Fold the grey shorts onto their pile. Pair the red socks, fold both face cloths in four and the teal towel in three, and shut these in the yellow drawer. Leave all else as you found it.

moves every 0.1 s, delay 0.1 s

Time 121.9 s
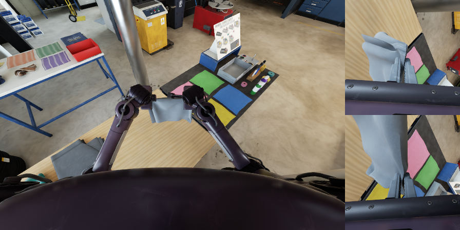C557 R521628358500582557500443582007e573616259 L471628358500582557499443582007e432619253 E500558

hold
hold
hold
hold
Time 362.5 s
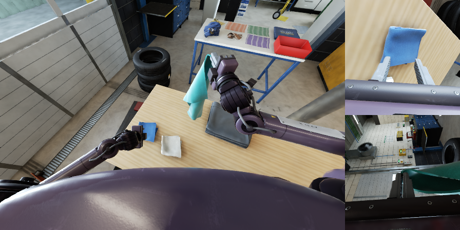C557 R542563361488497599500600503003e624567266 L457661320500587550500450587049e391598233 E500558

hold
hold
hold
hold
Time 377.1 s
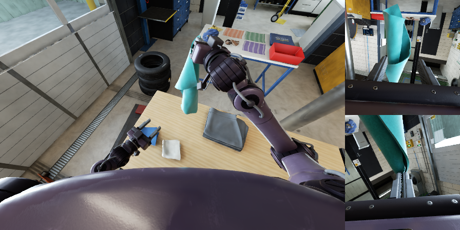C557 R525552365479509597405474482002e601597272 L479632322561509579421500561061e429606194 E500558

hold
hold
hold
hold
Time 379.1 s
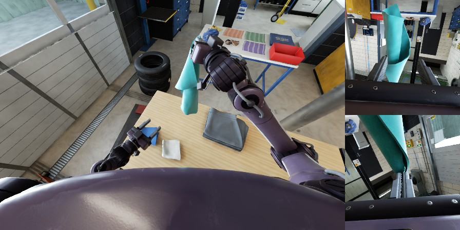C557 R525552365479509597405474482002e601597272 L479632322561509579421500561061e429606194 E500558

hold
hold
hold
hold
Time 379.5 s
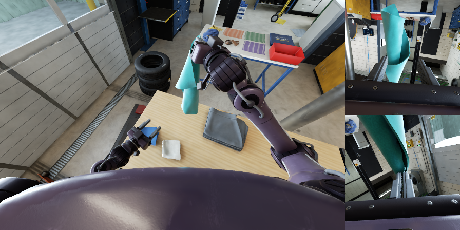C557 R525552365479509597405474482002e601597272 L479632322561509579421500562061e429606194 E500558

hold
hold
hold
hold
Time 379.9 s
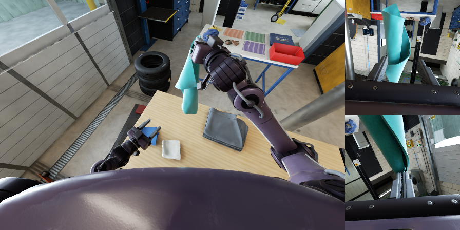C557 R525552365479509597405474482002e601597272 L479632322561509579421500562061e429606194 E500558

hold
hold
hold
hold
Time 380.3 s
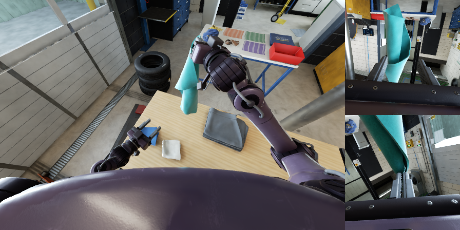C557 R525552365480509597405474482002e601597272 L479632322561509579421500561061e429606194 E500558

hold
hold
hold
hold
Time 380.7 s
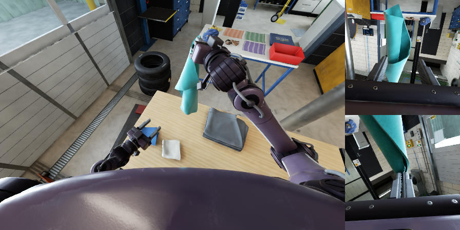C557 R525552365480509597405474482002e601597272 L479632322561509579421500561061e429606194 E500558

hold
hold
hold
hold
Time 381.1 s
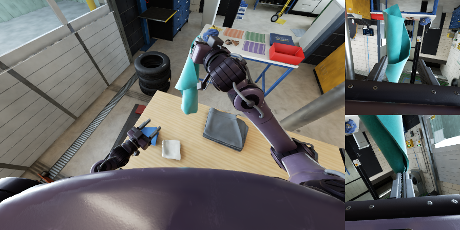C557 R525552365479509597405474482002e601597272 L479632322561509579421500561061e429606194 E500558

hold
hold
hold
hold
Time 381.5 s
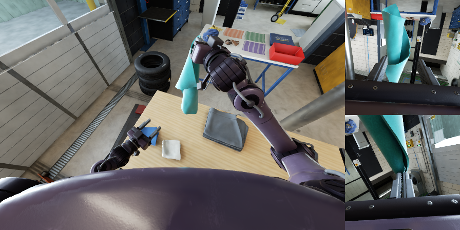C557 R525552365479509597405474482002e601597272 L479632322561509579421500561061e429606194 E500558

hold
hold
hold
hold
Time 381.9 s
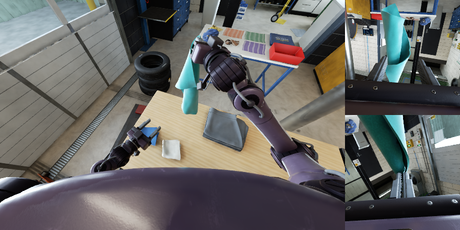C557 R525552365479509597405474482002e601597272 L479632322561509579421500561061e429606194 E500558

hold
hold
hold
hold
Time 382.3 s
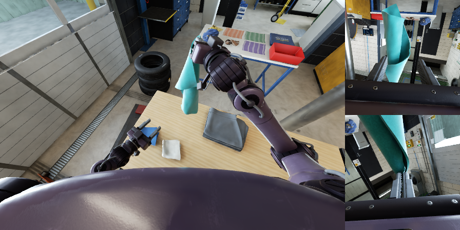C557 R525552365479509597405474482002e601597272 L479632322561509579421500562061e429606194 E500558

hold
hold
hold
hold
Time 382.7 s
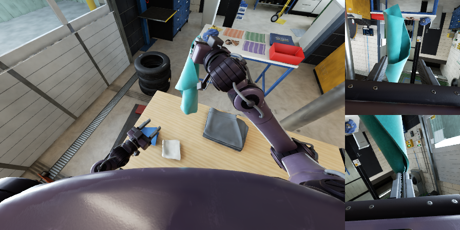C557 R525552365480509597405474482002e601597272 L479632322561509579421500562061e429606194 E500558

hold
hold
hold
hold
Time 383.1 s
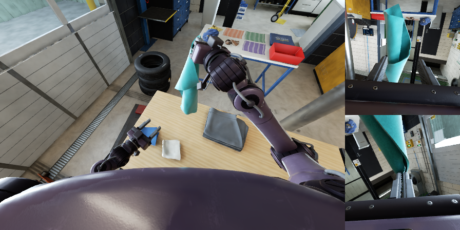C557 R525552365479509597405474482002e601597272 L479632322561509579421500562061e429606194 E500558

hold
hold
hold
hold
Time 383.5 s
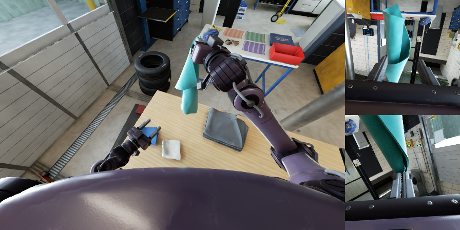C557 R525552365479509597405474482002e601597272 L479632322561509579421500562061e429606194 E500558

hold
hold
hold
hold
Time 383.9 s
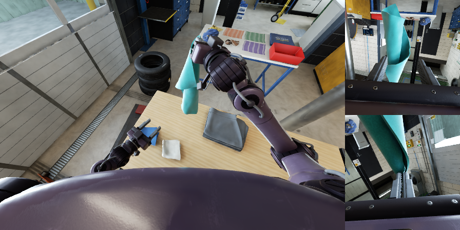C557 R525552365479509597405474482002e601597272 L479632322561509579421500561061e429606194 E500558

hold
R500500498499501504500
R500501498498502507500
R500503498496503510500
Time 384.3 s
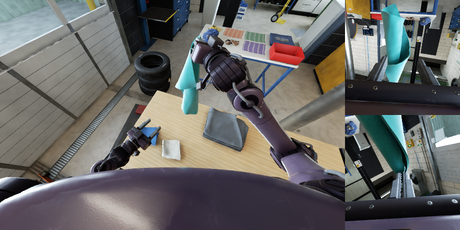C557 R525552365480510598406469484002e600598272 L479632322561509579421500561061e429606194 E500558

R501504499495504513500
R501505499495504515500
R501504499495504515500
R502504498495505514500
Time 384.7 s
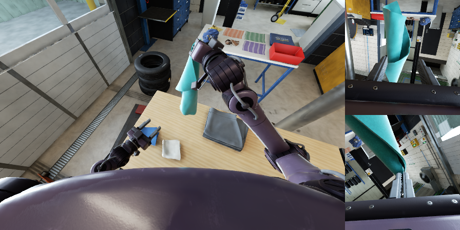C557 R526554365484514598414449493002e596601272 L479632322561509579421500561061e429606194 E500558

R502504498495505514500
R502504499495504515500
R501505499495504515500
R501505498494505514500
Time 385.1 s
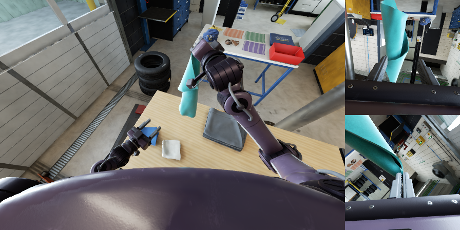C557 R527557365487519597430429505002e593603273 L479632322561509579421500561061e429606194 E500558

R501504498494505514500
R501505498495504515500
R501505498495504514500
R501504498495504514500
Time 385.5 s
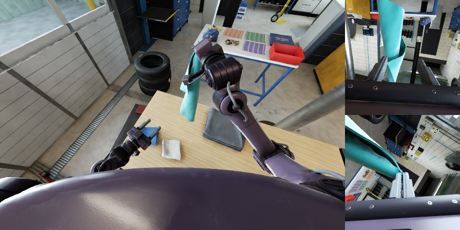C557 R527559364488524596445418514002e588605273 L479632322561509579421500561061e429606194 E500558

R501504499495505515500
R501505498495505515500
R501504498495504514500
R501504498495504514500
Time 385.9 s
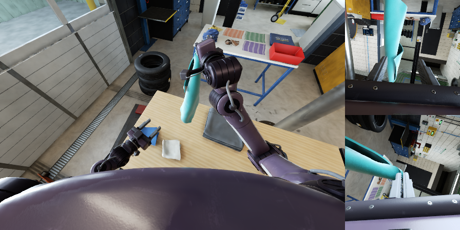C557 R527562364489529595466409524002e583608272 L479632322561509579421500561061e429606194 E500558

R501504498494504514500
R501505498494504514500
R500505498495505515500
R501504499495505514500
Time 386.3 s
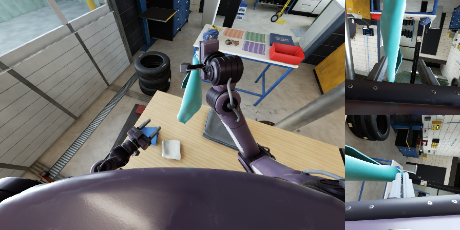C557 R528564364488535593491406534002e577611272 L479632322561509579421500561061e430606194 E500558

R501504499495504514500
R500505498495504515500
R500504497495504514500
R501503498496504511500
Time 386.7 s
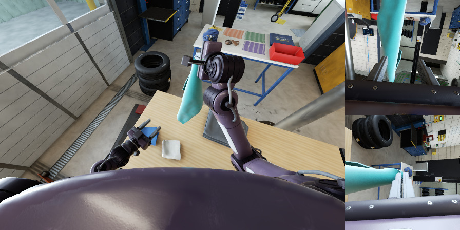C557 R528566364485539591511409541002e570613270 L479632322561509579421500561061e430606194 E500558

R501502498497503508500
hold
hold
R500499499500500501500
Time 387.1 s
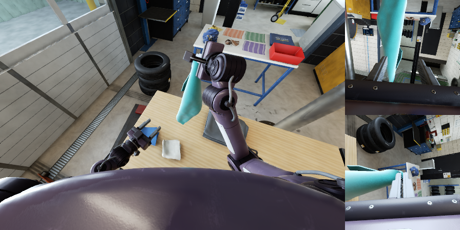C557 R528567364485540590519412543002e568613270 L479632322561509579421500561061e429606194 E500558

hold
R500499498500500500500
hold
hold
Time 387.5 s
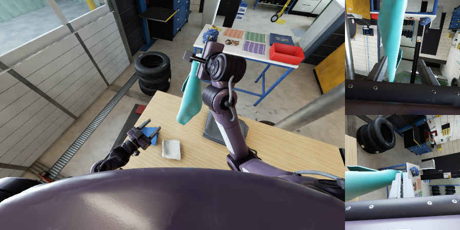C557 R528567364485541590519412543002e568614270 L479632322561509579421500561061e430606194 E500558

hold
hold
hold
hold
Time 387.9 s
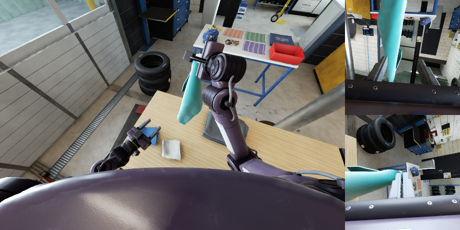C557 R528567364485541590519412543002e568614270 L479632322561509579421500561061e430606194 E500558

hold
hold
hold
hold
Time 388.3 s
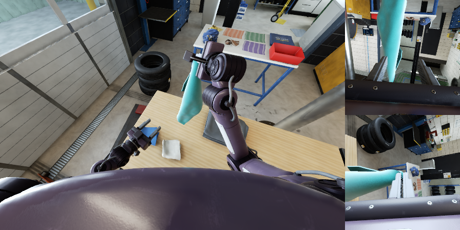C557 R528567364485541590519412543002e568614270 L479632322561509579421500562061e430606194 E500558

hold
hold
hold
hold
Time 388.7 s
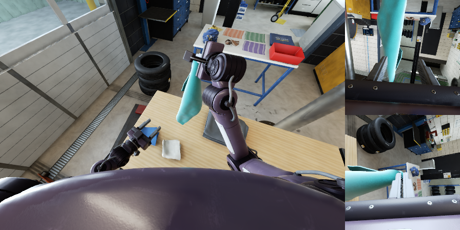C557 R528567364485541590519412543002e568614270 L479632322561509579421500562061e430606194 E500558

hold
hold
L500496507500502500497
L501493516501505500500
L502491526501508499500
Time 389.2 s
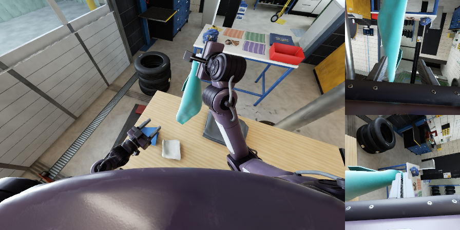C557 R528567364485541590519412543002e568614270 L479631325563508577423500563061e427608199 E500558

L504489533501510499500
L508487534501511499493
L511487532501511499489
L513488531501511500500
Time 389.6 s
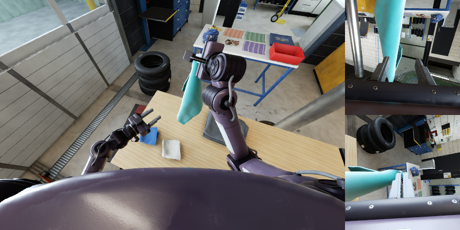C557 R528567364485541590519412543002e568613270 L482626339574506567433500574047e421615220 E500558

L516489529500511500500
R501499498 L519490528500511499500
L522491527501512499495
L525491526501512500500
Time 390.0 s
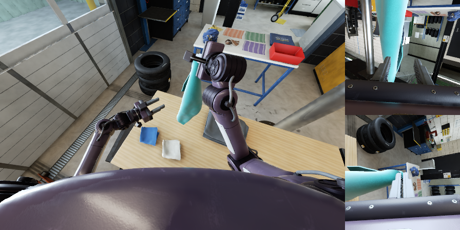C557 R528567364485541590519412543002e568613270 L491621354586504551449500586042e419616244 E500558

L527492524500511500500
L524494518500509500500
L518495511500507500500
L509497504
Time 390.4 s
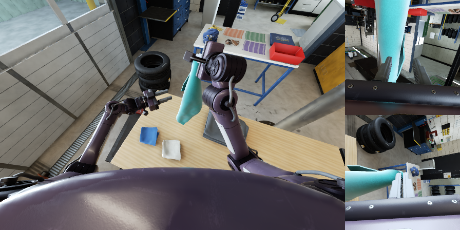C558 R528567363485541590519412543002e568613269 L501619362592503538462500593042e421613262 E500558

L503498500
hold
hold
hold
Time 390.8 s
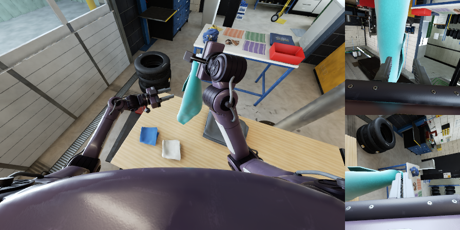C557 R528567363485541590519412543002e568613269 L502618363593504537463500593042e422613263 E500558

hold
hold
hold
hold
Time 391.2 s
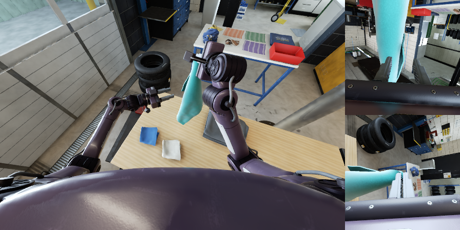C558 R528567363485541590519412543002e568613269 L501618363593504537463500593042e422613263 E500558

hold
hold
hold
hold
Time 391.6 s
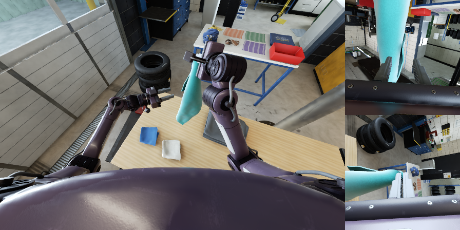C557 R528567363485541590519412543002e568613269 L501618363593504538462500593042e422613263 E500558

hold
L504499501501501500496
L509499505501501500493
L515500509500500500500
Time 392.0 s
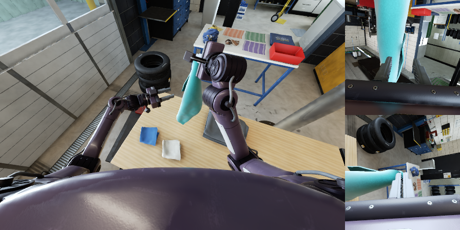C557 R528567363485541590519412543002e568613269 L503618365593503537463499593036e423612265 E500558

L518500510500500500495
L520499510500500500500
L520500510
L521500508
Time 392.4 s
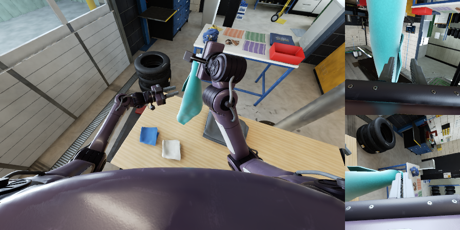C558 R528567363485541590519412543002e568613269 L511619369593503537463500593031e428611271 E500558

L520500507
L516499505
L512499503
hold
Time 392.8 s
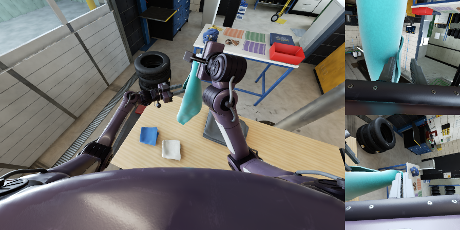C558 R528567363485541590519412543002e568613269 L518619372593503537463500593031e433610275 E500558

hold
L500499498
hold
hold
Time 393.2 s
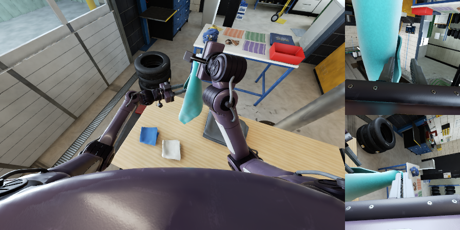C558 R528567363485541590519412543002e568613269 L519619373593503537463500593031e433610275 E500558

hold
hold
hold
hold
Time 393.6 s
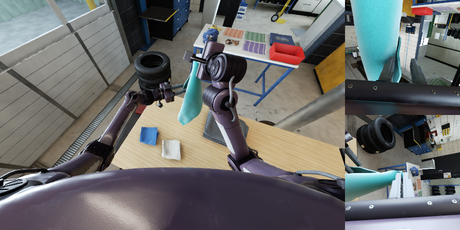C558 R528567363485541590519412543002e568613269 L519619373593503537463500593031e433610275 E500558

hold
hold
hold
hold
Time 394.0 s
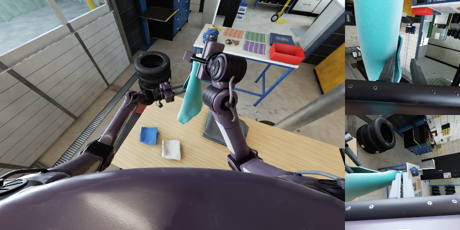C558 R528567363485541590519412543002e568613269 L519619373593503537463500593031e433610275 E500558

hold
hold
hold
hold
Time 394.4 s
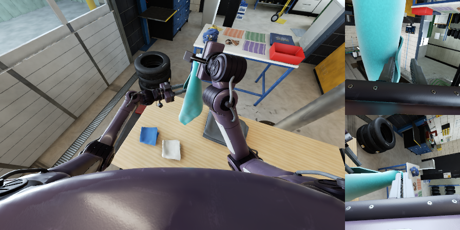C558 R528567363485541590519412543002e568613269 L519619373593503537463500593031e433610275 E500558

hold
hold
hold
hold
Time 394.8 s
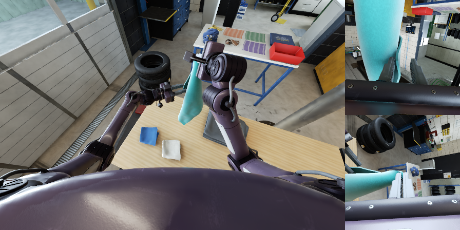C558 R528567363485541590519412543002e568613269 L519619373593503537463500593031e433610275 E500558

hold
hold
hold
hold
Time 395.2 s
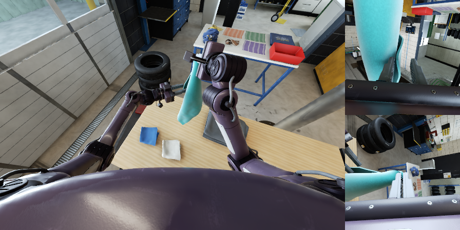C558 R528567363485541590519412543002e568613269 L519619373593503537463500593031e433610275 E500558

hold
hold
hold
hold
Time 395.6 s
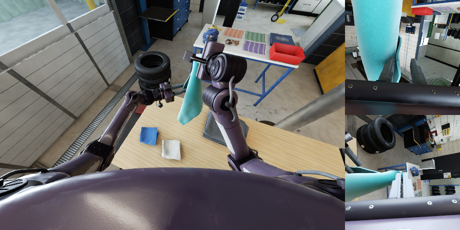C558 R528567363485541590519412543002e568613269 L519619373593503537463500593031e433610275 E500558

hold
hold
hold
hold
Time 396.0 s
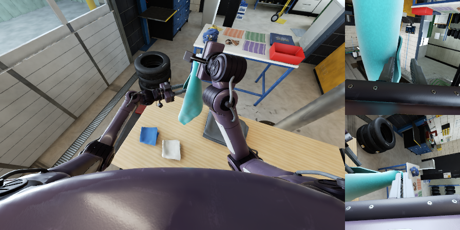C558 R528567363485541590519412543002e568613269 L519619373593503537463500593031e433610275 E500558

hold
hold
hold
hold
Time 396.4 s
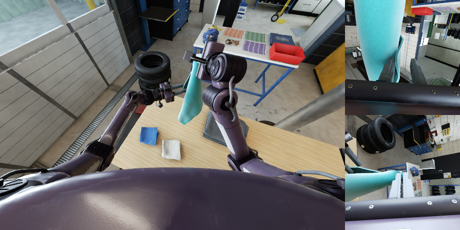C558 R528567363485541590519412543002e568613269 L519619373593503537463500593031e433610275 E500558

L500500502
L501500506
L503500506
L504499503500500500489
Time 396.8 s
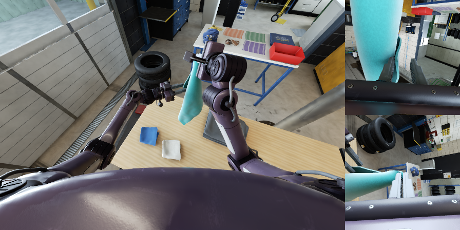C558 R528567363485541590519412543002e568613269 L520619375593503537463500593031e434609277 E500558

L504499499
L503499496500499500469
L502499494
L501499494500500500500
